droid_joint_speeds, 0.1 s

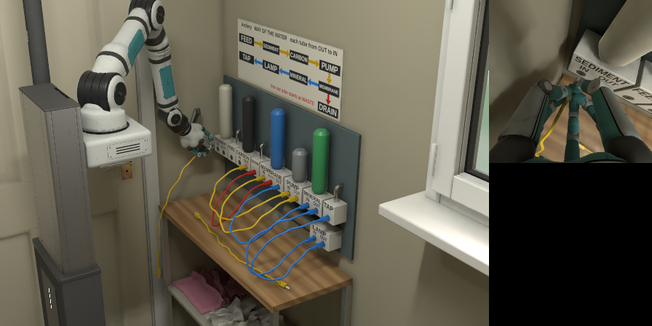R joints -40 55 111 32 -32 121, 574 337 1011, 67 19 -72, -24 -85 -46, 6, tips 0 -11 143, 16 -6 146, 8 5 142, 0 12 143, -18 -4 147. Torso joints 935. Base. Camera -578 -1834 1956, 48 79 -38, 85 -52 -1

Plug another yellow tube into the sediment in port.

[0.07, 0.03, -0.12, 0.01, 0.14, -0.09, 0.94, 0.000, 0.021, -0.020, -0.030, 0.011, -0.034, -0.015, -0.020, -0.035, 0.015, -0.020, -0.030, 0.028, 0.008, -0.038, 0.000, 0.000, 0.000, 0.00]
